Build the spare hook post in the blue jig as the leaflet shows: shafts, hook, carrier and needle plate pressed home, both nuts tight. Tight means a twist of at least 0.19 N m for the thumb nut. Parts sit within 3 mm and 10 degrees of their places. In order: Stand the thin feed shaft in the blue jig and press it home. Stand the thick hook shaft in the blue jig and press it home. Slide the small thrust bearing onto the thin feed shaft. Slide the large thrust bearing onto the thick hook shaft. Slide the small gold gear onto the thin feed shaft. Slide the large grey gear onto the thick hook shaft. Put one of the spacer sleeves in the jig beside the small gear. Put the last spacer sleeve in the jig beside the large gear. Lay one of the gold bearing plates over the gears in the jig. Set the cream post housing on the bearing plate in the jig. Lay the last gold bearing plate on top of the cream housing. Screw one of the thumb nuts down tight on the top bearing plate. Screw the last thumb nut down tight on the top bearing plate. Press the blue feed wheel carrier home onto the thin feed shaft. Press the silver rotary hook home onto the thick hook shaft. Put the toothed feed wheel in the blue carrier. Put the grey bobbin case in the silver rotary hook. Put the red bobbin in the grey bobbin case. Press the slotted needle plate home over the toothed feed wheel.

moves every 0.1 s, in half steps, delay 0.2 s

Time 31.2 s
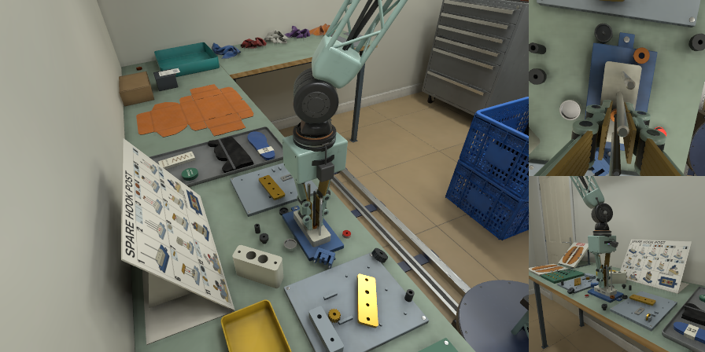C538 R519650395500600500593500536016e587469389

R500500500500500500510
R500500500500500500508
hold
hold
hold
hold
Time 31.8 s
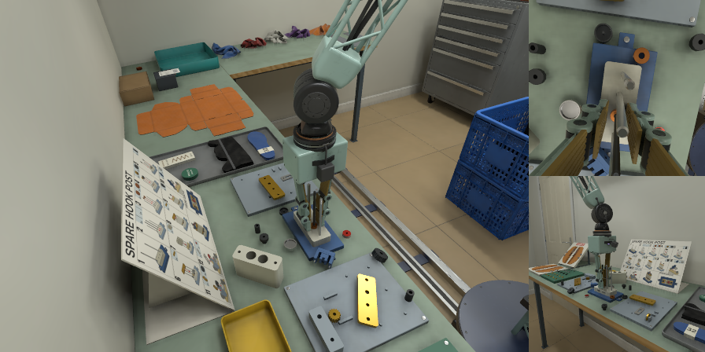C538 R519650395500600500593500536024e587469389

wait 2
R500488500
R500472500
R500446500
R500426500
R500414500
R500410500
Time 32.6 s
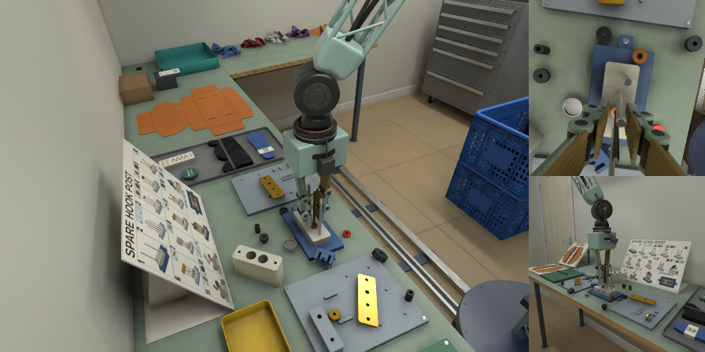C538 R519642395500600500593500536024e593463388

R500412500
R500414506499500499514
R497428528
R494448557
R493478586500500497500
